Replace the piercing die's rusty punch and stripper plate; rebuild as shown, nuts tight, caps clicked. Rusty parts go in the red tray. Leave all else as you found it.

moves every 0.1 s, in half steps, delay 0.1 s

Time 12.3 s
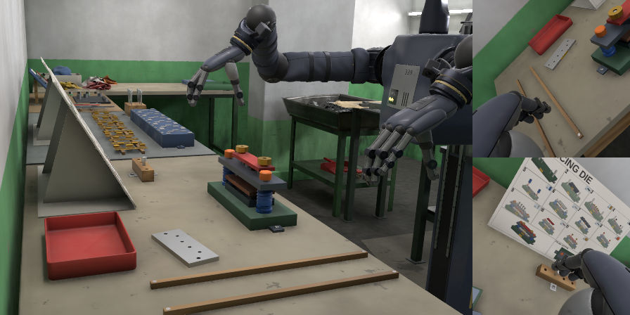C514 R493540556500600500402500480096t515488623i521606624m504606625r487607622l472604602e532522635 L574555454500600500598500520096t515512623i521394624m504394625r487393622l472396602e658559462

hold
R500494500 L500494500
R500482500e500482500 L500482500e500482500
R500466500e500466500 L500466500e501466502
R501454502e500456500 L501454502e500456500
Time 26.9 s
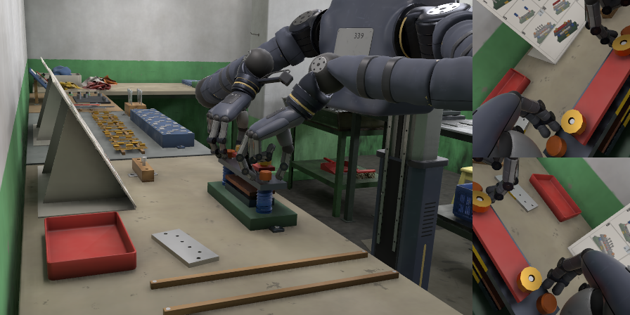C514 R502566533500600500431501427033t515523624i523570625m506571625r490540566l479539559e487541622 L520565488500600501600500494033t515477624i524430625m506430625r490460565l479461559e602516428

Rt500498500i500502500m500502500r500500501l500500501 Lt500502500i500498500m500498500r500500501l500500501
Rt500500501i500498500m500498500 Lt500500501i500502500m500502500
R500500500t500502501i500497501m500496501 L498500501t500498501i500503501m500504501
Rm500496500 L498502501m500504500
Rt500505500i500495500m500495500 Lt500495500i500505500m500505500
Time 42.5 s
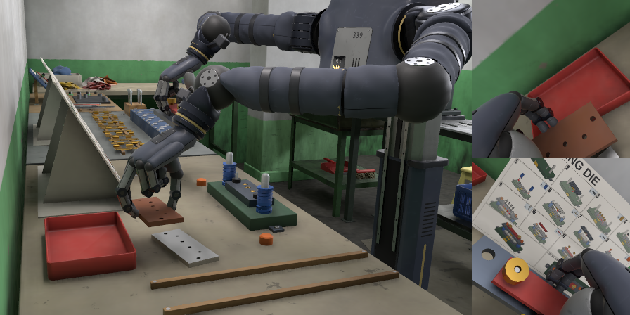C514 R468547563500600501407501463026t516526624i524567625m505566625r490542556l478542551e487494654 L471571451500600500589500545050t516486624i524421625m506421626r490457556l478459551e572519438

B505500489
B507500486
B508500485
B508500485
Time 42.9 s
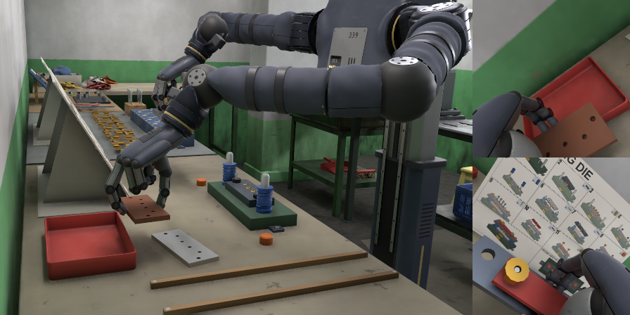C514 R466547567500600501406501466026t516526624i524567625m505566625r490542556l478542551e487494656 L465571454500600500591500542050t516486624i524421625m506421626r490457556l478459551e566519438

B507500486
B506500487
B505500489
B504500493
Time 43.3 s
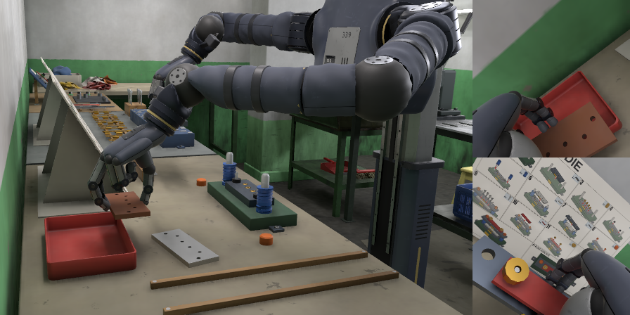C514 R463547571501600501405501470026t516526624i524567625m505566625r490542556l478542551e489494659 L458571459500600500593500538050t516486624i524421625m506421626r490457556l478459551e557519438

hold
hold
hold
hold
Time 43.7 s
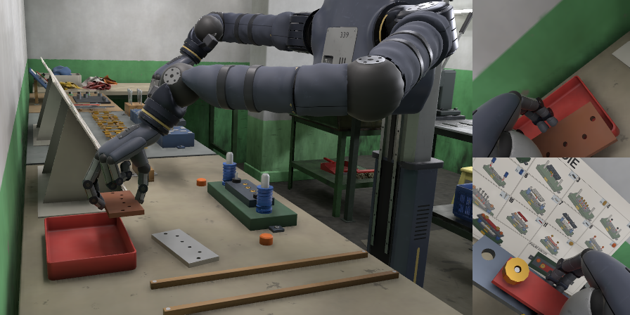C514 R462547572501600501404501471026t516526624i524567625m505566625r490542556l478542551e489494660 L456571460500600500593500537050t516486624i524421625m506421626r490457556l478459551e555519438

hold
hold
L486498487
L468502471
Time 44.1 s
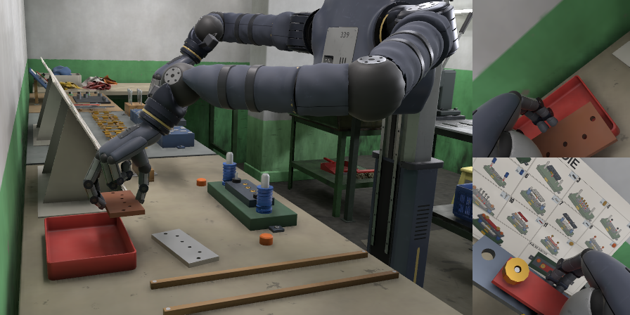C514 R463547572500600501404501471026t516526624i524567625m505566625r490542556l478542551e489494660 L456571459500600500593500537050t516486624i524421625m506421626r490457556l478459551e555519438

L453504460
L444506454
L453504460
L468500471
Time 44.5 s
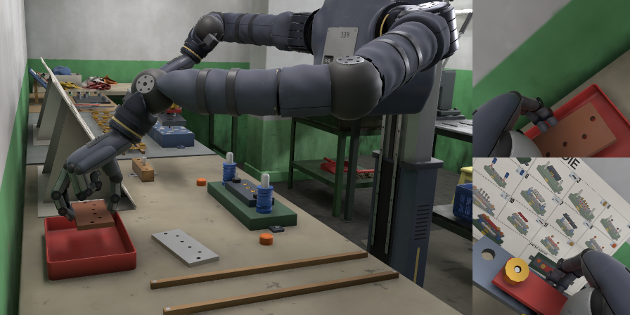C514 R463547572500600501404501471026t516526624i524567625m505566625r490542556l478542551e489494660 L445574450501600500593499537050t516486624i524421625m506421626r490457556l478459551e548520443

L485496486
hold
hold
hold
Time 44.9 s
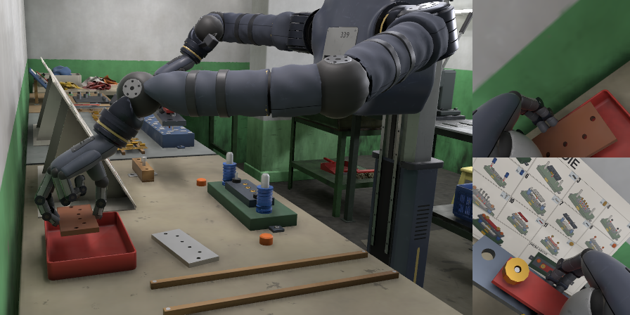C514 R463547572500600501404501471026t516526624i524567625m505566625r490542556l478542551e489494660 L441575447500600500593500537050t516486624i524421625m506421626r490457556l478459551e544520446

hold
hold
L504492502
hold
L504492502501500502500
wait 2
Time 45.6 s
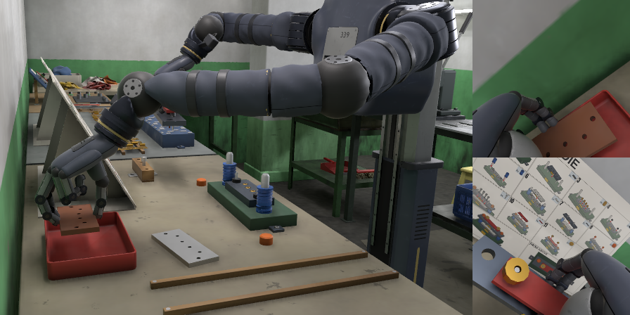C514 R463547572500600501404501471026t516526624i524567625m505566625r490542556l478542551e489494660 L441575448500600500593500537050t516486624i524421625m506421626r490457556l478459551e544520446

L506512501500504500500
L507528503500506500500
L507536503500506500500
L506534501e501510504
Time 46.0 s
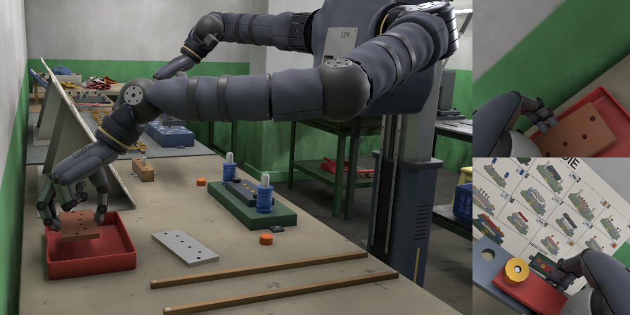C514 R463547572500600501404501471026t516526624i524567625m505566625r490542556l478542551e489494660 L441578448500600500594500535050t516486624i524421625m506421626r490457556l478459551e545521446

L506530501
L504522502
L506514501
L504500499
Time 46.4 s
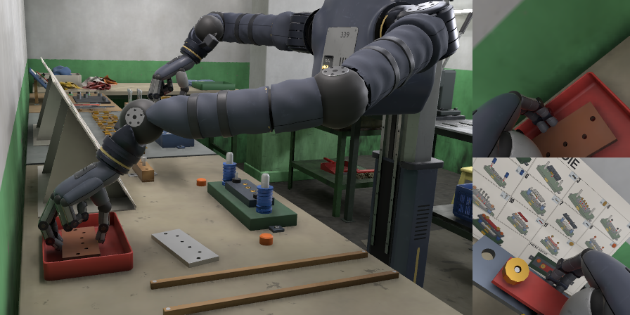C514 R463547572500600501404501471026t516526624i524567625m505566625r490542556l478542551e489494660 L442586448500600500594500533050t516486624i524421625m506421626r490457556l478459551e544524448

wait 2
L504500499t500486498i500506499m500507498
Lt500499500i500500501m500500501
L504500499t500501500i500498500m500498500
Lt500502500i500497500m500497500
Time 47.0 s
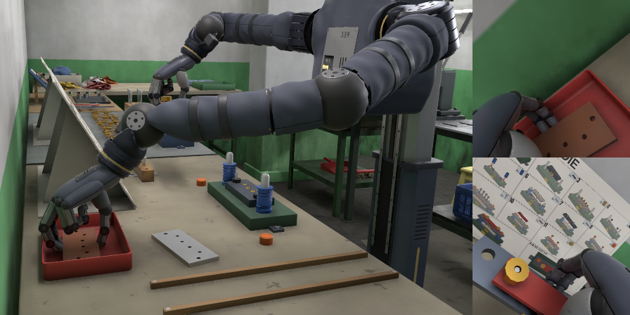C514 R463547572500600500404501471026t516526624i524567625m505566625r490542556l478542551e489494660 L442587448500600500594500533053t516488624i524420626m507420625r490457556l478459551e544525448

Lt500503500i500496500m500496500
L502498499t500506500i500495500m500494500r500501502l500501501
L502478499t500504500i500498500m500493500r500502504l501503503
L504454499t500501500i500499500m500493500r500501503l501502505
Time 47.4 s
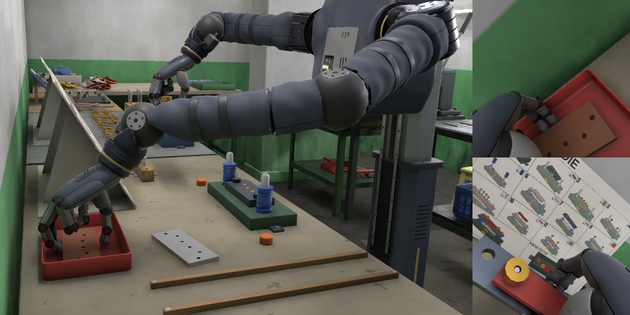C514 R463547572500600500404501471026t516526624i524567625m505566625r490542556l478542551e489494660 L442586448500600500594500533061t516492624i524415625m507417625r490458557l478459551e544525448

L517436507m500494500r500501506
L537434518500496500500t499499500m499500500
L560456527500488500500m500503500r500501505l500500502
L578486536500482500500r500500502e548494464
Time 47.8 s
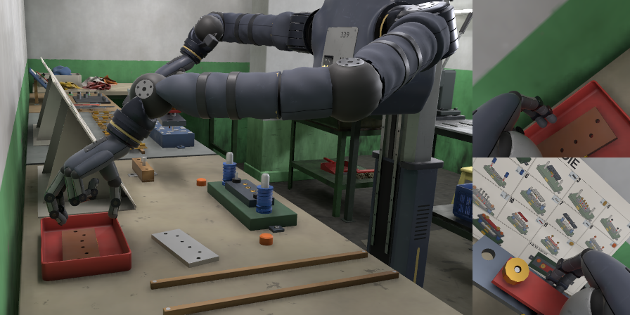C514 R463547572501600500404501471026t516526624i524567625m505566625r490542556l478542551e489494660 L447574451499600500593501536064t515492624i524415626m506412625r490459564l479461556e548520443

L585502539502480499500r500500502l500500502
L581502536502482499500
L565502531502488499500l501500502
L545502523502492499500
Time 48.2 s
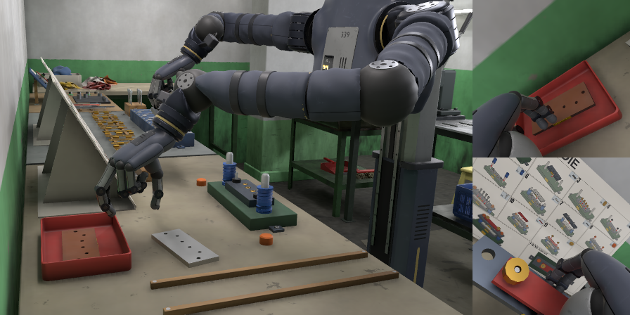C514 R463547572501600500404501471026t516526624i524567625m505566625r490542556l478542551e489494660 L464574458499600500588501548063t515492624i524415626m507414625r490460566l478461558e559521436

L525502512
hold
hold
hold
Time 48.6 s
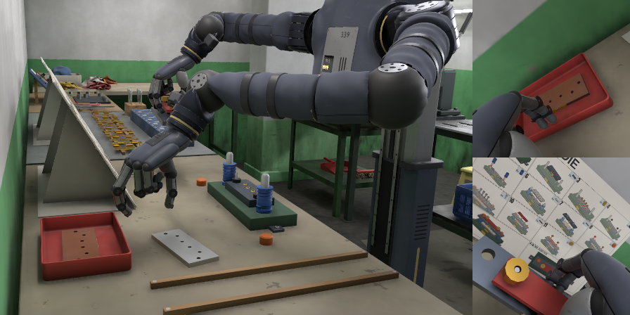C514 R463547572500600501404501471026t516526624i524567625m505566625r490542556l478542551e489494660 L468574460500600500586500550063t515492624i524415626m507414625r490460566l479461559e562522435

hold
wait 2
B498500503
B496500507
B494500512
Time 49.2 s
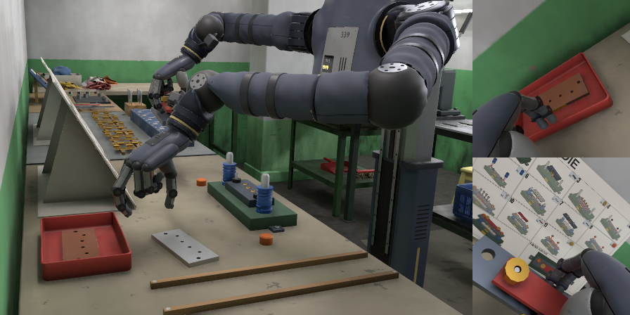C514 R463547572501600501404501471026t516526624i524567625m505566625r490542556l478542551e489494660 L468574460500600500586500550063t515492624i524415626m507414625r490460566l479461559e562522435

B492500514
B491500516
B491500516
B492500515
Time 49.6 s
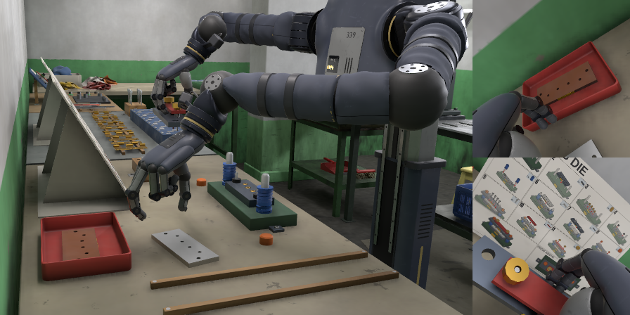C514 R466547568500600501406501467026t516526624i524567625m505566625r490542556l478542551e488494657 L476574457500600500584500554063t515492624i524415626m507414625r490460566l479461559e571522435

B493500512
B495500509
B497500506
hold
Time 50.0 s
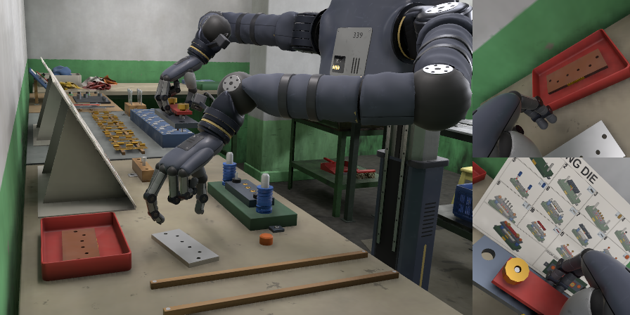C514 R469547564500600501407501463026t516526624i524567625m505566625r490542556l478542551e487494654 L483574454500600500582500557063t515492624i524415626m507414625r490460566l479461559e578522435

hold
hold
hold
hold
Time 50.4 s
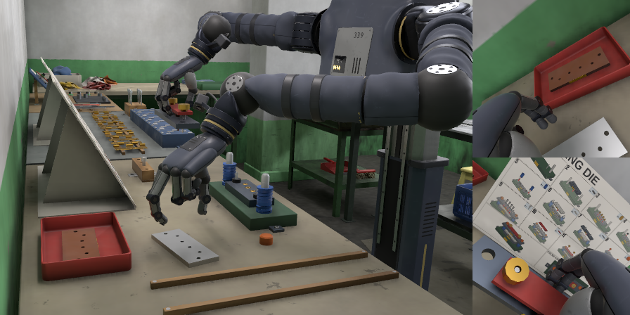C514 R469547564500600501407501463026t516526624i524567625m505566625r490542556l478542551e487494654 L483574453500600500582500557063t515492624i524415626m507414625r490460566l479461559e579522435

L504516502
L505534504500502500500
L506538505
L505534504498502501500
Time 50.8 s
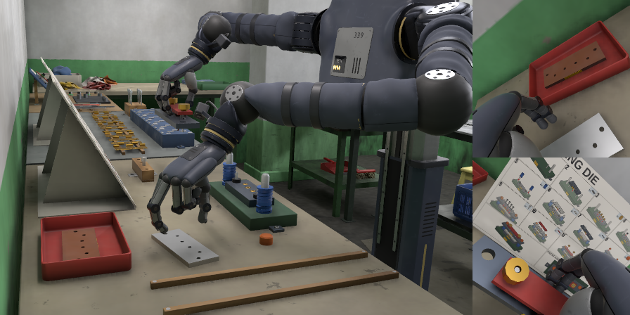C514 R469547564500600501407501463026t516526624i524567625m505566625r490542556l478542551e487494654 L484579454500600500582500557063t515492624i524415626m507414625r490460566l479461559e579523436

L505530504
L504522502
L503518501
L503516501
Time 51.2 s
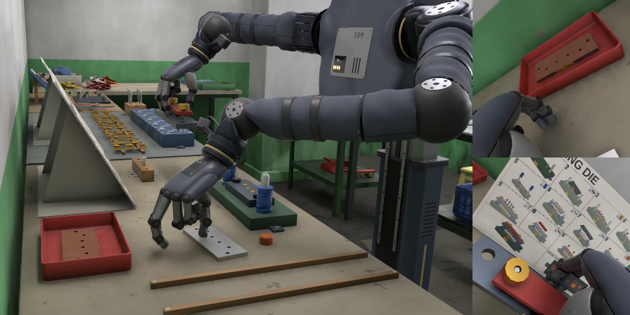C514 R469547564500600501407501463026t516526624i524567625m505566625r490542556l478542551e487494654 L484586454500600500583500556063t515492624i524415626m507414625r490460566l479461559e580527437

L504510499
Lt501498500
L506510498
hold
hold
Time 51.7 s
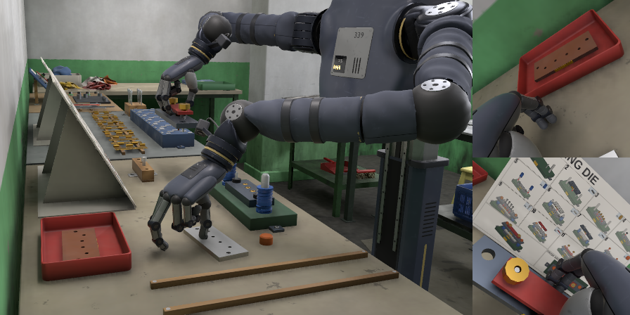C514 R469547564500600500407500463026t516526624i524567625m505566625r490542556l478542551e487494654 L484586454500600500583500556063t515493624i524415626m507414625r490460566l479461559e579527438

L504506499t501497501
L507488500
L512468504
L536458517t501500500e523480484
L562464533t500501500e538482481
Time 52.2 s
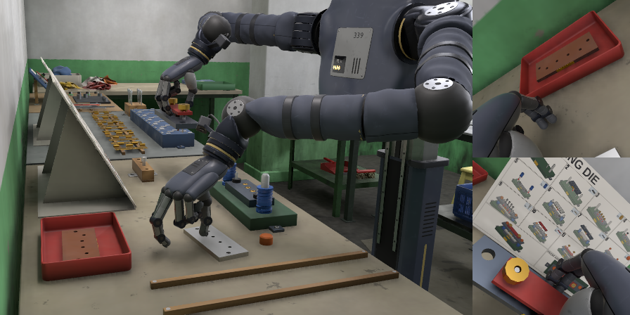C514 R469547564501600501407501463026t516526624i524567625m505566625r490542556l478542551e487494654 L485583455500600500583500556061t515490625i524415626m507414625r490460566l479461559e580526437

L562478533e536490485
L545490523
L524498510
L508500504
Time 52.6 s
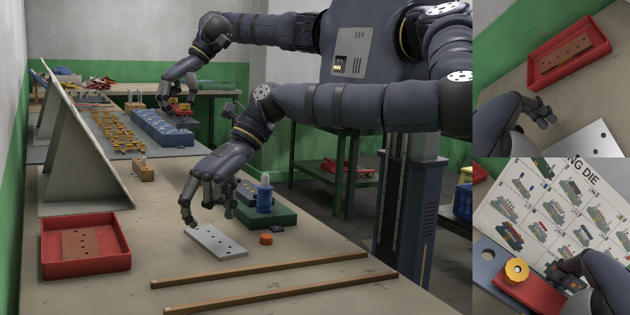C514 R469547564500600501407501463026t516526624i524567625m505566625r490542556l478542551e487494654 L496578461499600499583501556061t516491625i524415626m507414625r490460566l479461559e587524433

hold
hold
L504496499
hold
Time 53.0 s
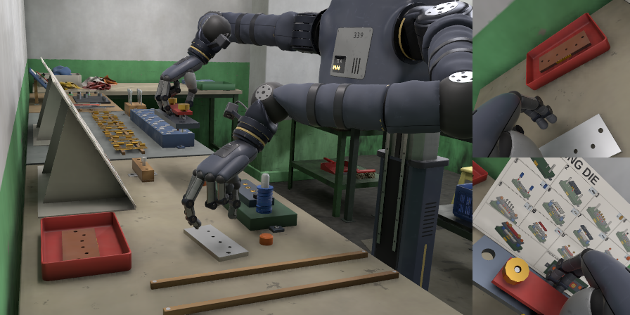C514 R469547564500600501407501463026t516526624i524567625m505566625r490542556l478542551e487494654 L497578461500600500583500556062t516491625i524415626m507414625r490460566l479461559e588524433

hold
L503516501500506500500
L503532501500512500500
L503532498501510502500
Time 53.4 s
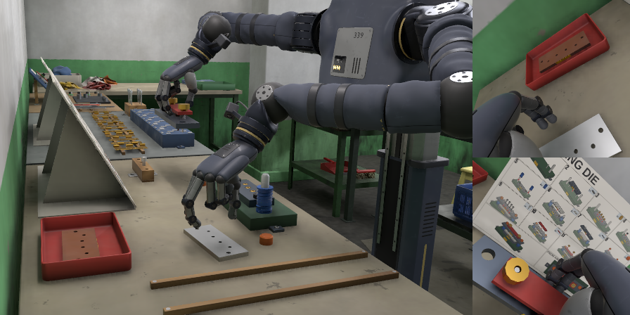C514 R469547564500600501407501463026t516526624i524567625m505566625r490542556l478542551e487494654 L497580461500600500584500555062t516491625i524415626m507414625r490460566l479461559e588524433

L502524499
L503520501500502500500
L504518502
L503510501
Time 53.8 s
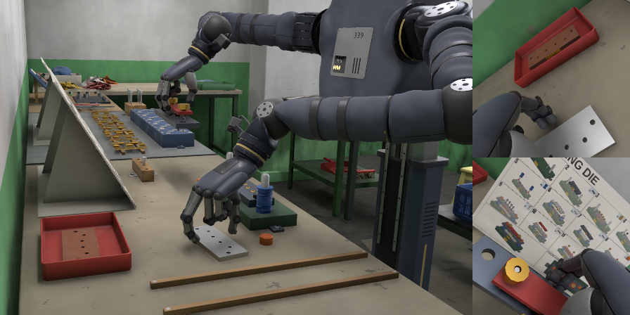C514 R469547564500600501407501463026t516526624i524567625m505566625r490542556l478542551e487494654 L497586461500600500586500550062t516491625i524415626m507414625r490460566l479461559e589526434

L503502501
hold
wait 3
L504500499
hold
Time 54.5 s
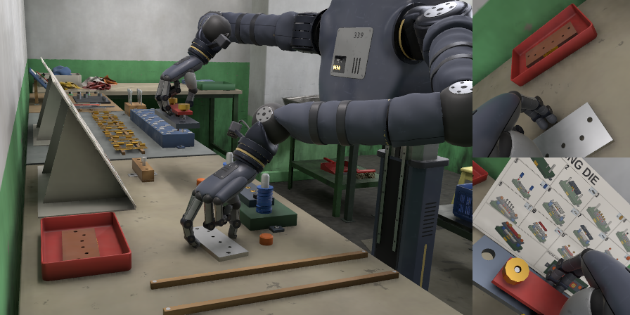C514 R469547564500600501407501463026t516526624i524567625m505566625r490542556l478542551e487494654 L497587461500600500586500550062t516491625i524415626m507414625r490460566l479461559e589527434

L503498498
hold
L504498499
L504498499t499498500i500504500m500504500
Lt499497500i500505500m500505500
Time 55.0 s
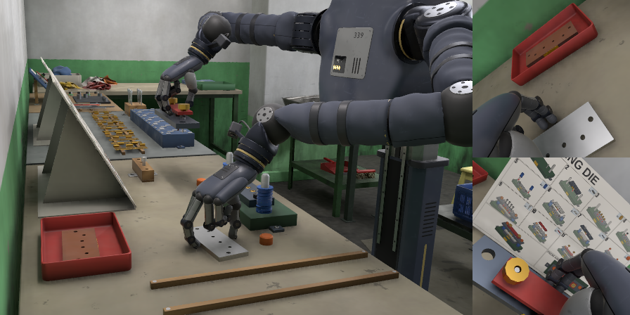C514 R469547564500600501407501463026t516526624i524567625m505566625r490542556l478542551e487494654 L497588461500600500586500550062t516491625i524415626m507415625r490460566l479461559e589527434

Lm500505500
Lt500497500i500505500m500505500
Li500500499m499500500
Lt500497500i500499500m500499500
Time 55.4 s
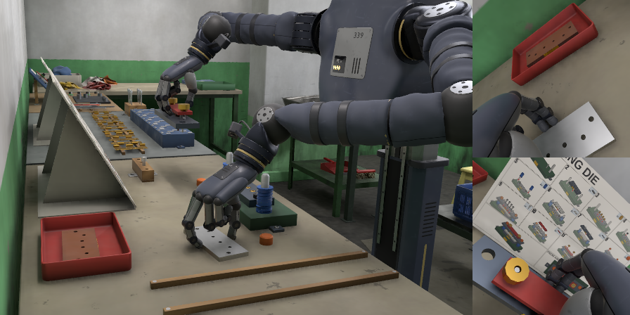C514 R469547564500600501407501463026t516526624i524567625m505566625r490542556l478542551e487494654 L497588460500600500586500550054t515488625i524419625m506419625r490460566l479461559e590527434

Lt501485498i499508499m500508498r500500499l500500499
Lt502469493i498517498m500517496r500500497l500500498
Lt504457486i498524495m499523493l501500497
Lr500500497
Lt505457485i498524495m499524493r500500497l501499497
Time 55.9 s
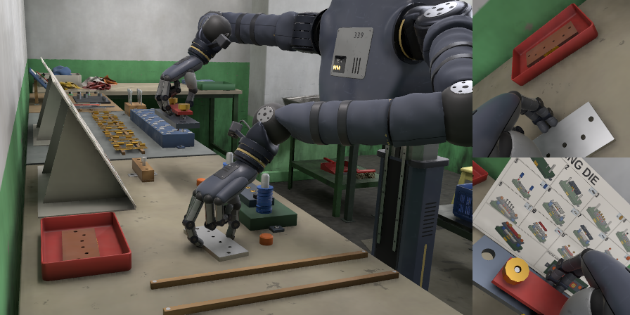C514 R469547564500600501407501463026t516526624i524567625m505566625r490542556l478542551e487494654 L497587461500600500586500550048t514484624i523421625m506422625r490460564l479461557e590527434

Li499519495r500500497
Lt505462485i499520495r500500497l500500498
Lr500500497l500500498
hold
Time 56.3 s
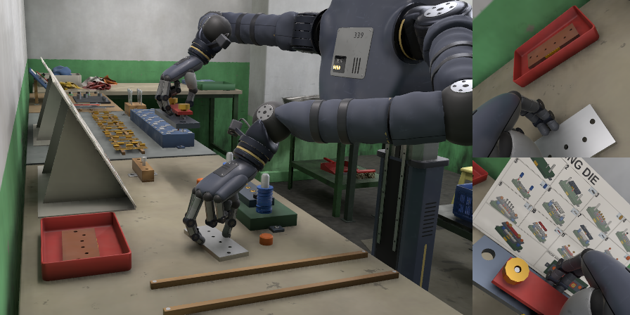C514 R469547564500600500407501463026t516526624i524567625m505566625r490542556l478542551e487494654 L497586461500600500586501550038t515479624i523427625m506425625r490460561l479460554e589527434

Lr500499497l500499498
L506502501
L506498501
L504492499
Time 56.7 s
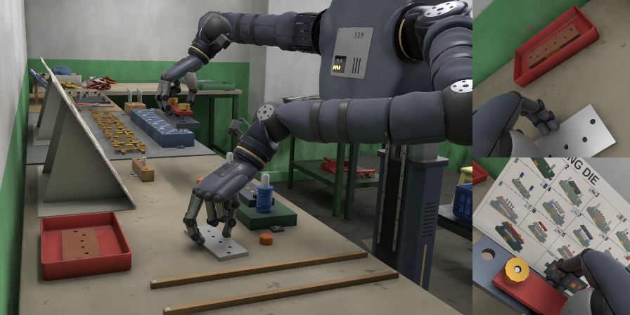C514 R469547564500600501407501463026t516526624i524567625m505566625r490542556l478542551e487494654 L497586461500600500586501551038t514478624i523427625m506424625r490459557l479460552e589527434

L504484499t505461484r500499499l500499499
L503470501
L498458508
L493452539500502500500m499522492r499498499
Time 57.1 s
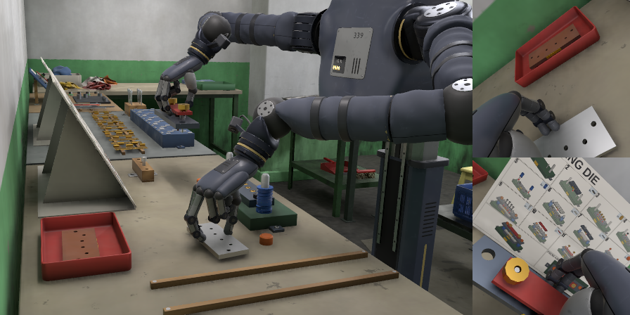C514 R469547564500600501407501463026t516526624i524567625m505566625r490542556l478542551e487494654 L497584461500600500586500550037t513478624i524428625m507424625r490458556l478459551e590526434

L486452571498504501500e452494511
L484458593498506501500e440500519
L489464600498506501500e435502525
L500466602498506501500
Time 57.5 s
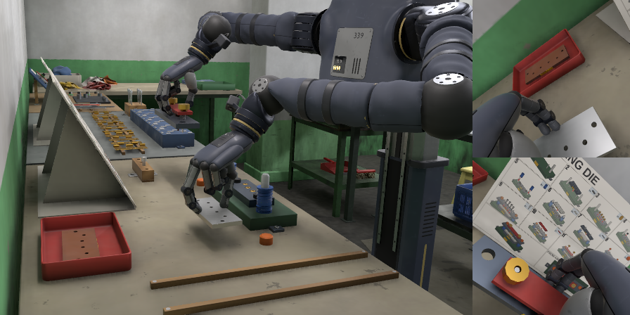C514 R469547564500600501407501463026t516526624i524567625m505566625r490542556l478542551e487494654 L494575474500600499588500548037t512478624i524428625m507424625r490457556l478459551e581525436

L513466600498506501500
L530468596498504501500
L544470591498504501500
L558480581e467510526
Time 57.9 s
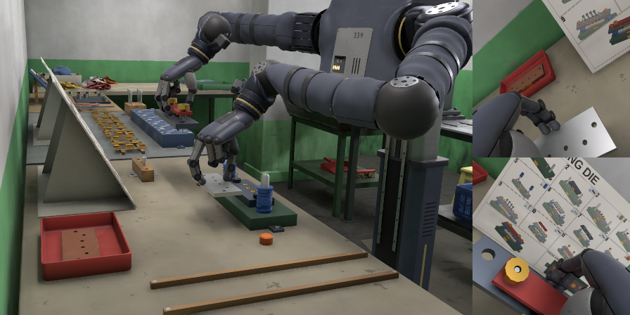C514 R469547564500600501407501463026t516526624i524567625m505566625r490542556l478542551e487494654 L496569496499600498589502545037t512478624i524428625m507424625r490457556l478459551e568527443

L571490568e478512520
L566494547e487514516
L551496528e495512511
L528496512e496504505
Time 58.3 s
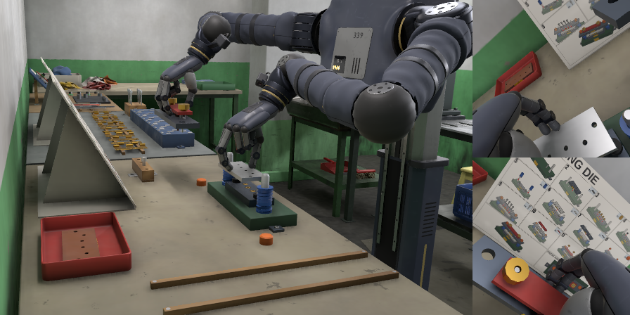C514 R469547564500600501407501463026t516526624i524567625m505566625r490542556l478542551e487494654 L510566511498600497590503544037t512479624i524428625m507424625r490457556l478459551e563530448

L511496505
hold
hold
hold
